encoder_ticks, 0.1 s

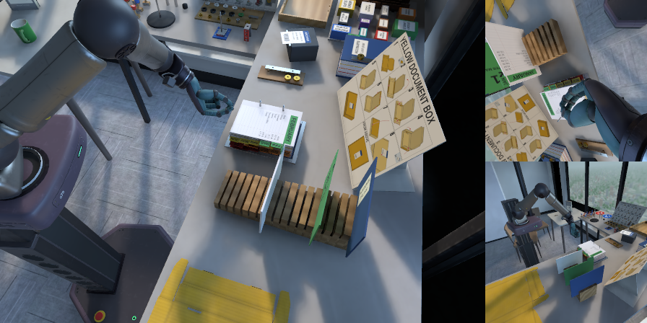R joints -23 60 42 101 76 -71 106, 507 319 182, 98 8 -17, -13 -39 -91, 0, tips 16 45 120, 23 55 123, 6 54 122, -10 40 63, -21 39 57. Torso joints 890. Base. Camera 589 -329 882, -4 54 -84, 100 5 -2
1783,2731,2523,3193,2913,1243,3255,0,16,45,120,23,55,123,6,54,122,-10,40,63,-21,39,57,890,0,0,2048

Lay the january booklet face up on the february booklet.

1874,2604,2512,3331,2768,1341,3206,3,15,35,124,23,60,125,6,58,125,-10,40,66,-21,39,60,890,0,0,2048
